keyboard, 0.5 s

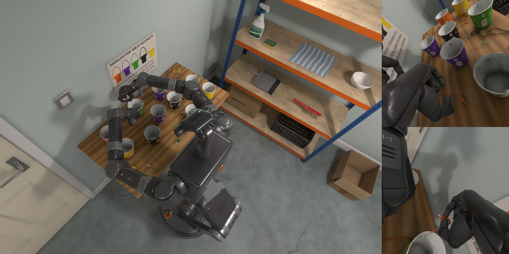R -359 1165 889, -17 98 -4, -96 -18 -22, 0, tips 18 36 107, 19 54 108, 6 45 63, -10 43 56, -22 42 51. L -281 1205 762, 5 100 -2, -46 0 -89, 11, tips 17 -28 107, 17 -66 108, 6 -43 74, -10 -40 66, -21 -39 60. Base. Camera 2143, 6 85 52, 100 -7 0

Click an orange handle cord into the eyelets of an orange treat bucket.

R> a23 r24 s20 L> r1 s1
